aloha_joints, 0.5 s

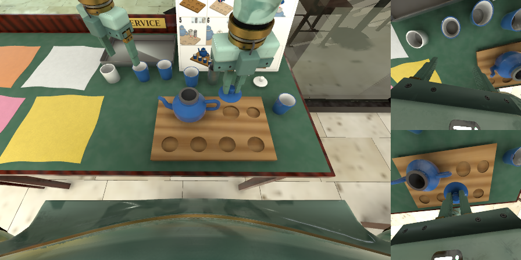R joints 119 29 -97 115 -107 104 -135, 422 -90 994, -1 -1 -100, 11 -99 1, 17. L joints 115 37 -101 87 136 -108 55, 559 214 980, -1 1 -100, -46 -89 0, 84. Torso joints 256. Base. Head 0 63. Camera 164 0 1270, 45 0 -89, 0 -100 0
[2.014, 0.653, -1.770, 1.522, 2.369, -1.880, 0.967, 0.76, 2.082, 0.514, -1.699, 2.002, -1.871, 1.807, -2.355, 0.15, 0.256, 0.000, 0.000, 0.000, -0.001, 1.099]

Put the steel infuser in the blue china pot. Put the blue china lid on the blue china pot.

[1.962, 0.694, -1.744, 1.224, 2.344, -1.932, 0.765, 0.76, 2.057, 0.287, -1.689, 1.783, -1.861, 1.788, -2.378, 0.11, 0.256, 0.000, 0.000, 0.000, 0.000, 1.099]
